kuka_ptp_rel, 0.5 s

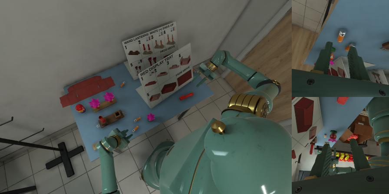R joints -39 56 35 96 -100 102 30, 249 -452 174, 16 72 -68, -97 -3 -25, 34. L joints 26 25 -43 92 -138 86 94, 389 52 73, -8 -63 -78, 99 -11 -1, 29. Torso joints 428. Base. Camera 223 131 997, 23 -34 -91, -78 -62 3

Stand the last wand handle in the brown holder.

R: PTP_REL {A1 5.18, A2 -5.15, A3 -7.70, A4 -10.29, A5 -8.97, A6 -6.33, A7 24.87}
L: PTP_REL {A1 -0.04, A2 -0.10, A3 -0.02, A4 -0.25, A5 0.03, A6 -0.12, A7 -0.13}
